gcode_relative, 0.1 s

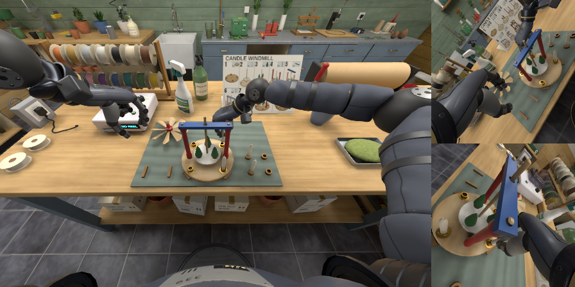R 549 -53 104, 3 -4 -100, 31 95 -3, 4, tips 15 36 124, 24 53 126, 7 56 125, -10 42 57, -22 42 52. L 429 202 260, 0 0 -100, -87 49 0, 39, tips 15 -20 125, 24 -74 125, 6 -74 126, -10 -40 66, -22 -39 60. Base. Head -3 49. Camera 129 -4 522, 66 -3 -75, -5 -100 0

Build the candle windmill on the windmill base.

T1 G91 G1 X-0.1 Y-0.2 Z-0.7 A0.0 B0.0 C0.0 S0.0
